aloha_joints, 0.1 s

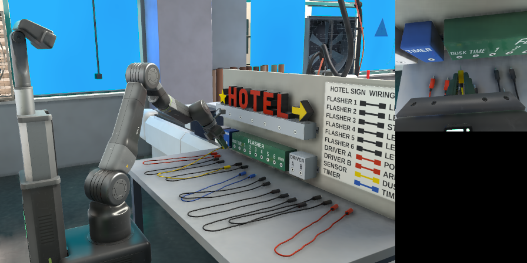R joints -32 38 78 -30 37 52, 678 238 931, 57 0 -82, 0 -100 0, 12. Torso joints 337. Base. Camera -210 -1261 1383, 44 87 -21, 89 -45 -2
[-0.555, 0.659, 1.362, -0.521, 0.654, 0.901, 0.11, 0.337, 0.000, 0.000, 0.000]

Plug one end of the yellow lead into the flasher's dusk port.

[-0.550, 0.674, 1.341, -0.517, 0.654, 0.892, 0.00, 0.337, 0.000, 0.000, 0.000]
